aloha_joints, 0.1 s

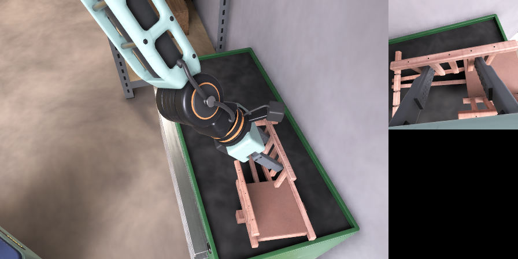R joints 25 93 -31 72 -9 -22 -135, 524 -539 115, 39 -57 -73, -77 -63 8, 58. Torso joints 24. Camera 202 -554 584, 51 30 -81, 51 -86 -1
[0.440, 1.621, -0.539, 1.265, -0.164, -0.381, -2.355, 0.72, 0.024]

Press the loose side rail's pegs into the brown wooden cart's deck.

[0.555, 1.655, -0.531, 1.129, -0.255, -0.318, -2.338, 0.60, 0.024]
